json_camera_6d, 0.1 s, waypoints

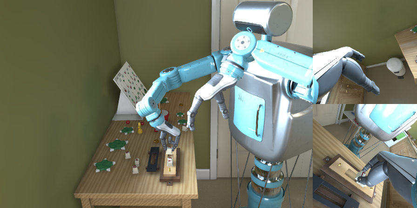R 60 192 1201, -3 92 40, 99 7 -8, 8, tips 15 28 124, 16 58 126, 7 45 63. L 149 45 788, 7 92 39, 91 -21 34, 96, tips 15 12 123, 21 -106 124, 4 -106 125. Base. Camera 729, -7 -92 -38
{"right": {"position": [0.060, 0.192, 1.201], "rotation": [0.104, -0.393, 0.914, 0.994, 0.073, -0.081], "gripper": 0.008, "thumb": [0.015, 0.028, 0.124], "index": [0.016, 0.058, 0.126], "middle": [0.007, 0.045, 0.063]}, "left": {"position": [0.149, 0.045, 0.788], "rotation": [-0.398, -0.330, 0.856, 0.915, -0.211, 0.344], "gripper": 0.096, "thumb": [0.015, 0.012, 0.123], "index": [0.021, -0.106, 0.124], "middle": [0.004, -0.106, 0.125]}, "base": [0.000, 0.000, 0.000]}

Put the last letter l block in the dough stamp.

{"right": {"position": [0.063, 0.205, 1.207], "rotation": [0.099, -0.394, 0.914, 0.994, 0.073, -0.077], "gripper": 0.000, "thumb": [0.016, 0.042, 0.121], "index": [0.018, 0.044, 0.121], "middle": [0.007, 0.045, 0.063]}, "left": {"position": [0.150, 0.046, 0.788], "rotation": [-0.390, -0.330, 0.860, 0.918, -0.210, 0.336], "gripper": 0.096, "thumb": [0.015, 0.012, 0.123], "index": [0.021, -0.106, 0.124], "middle": [0.004, -0.106, 0.125]}, "base": [0.000, 0.000, -0.001]}
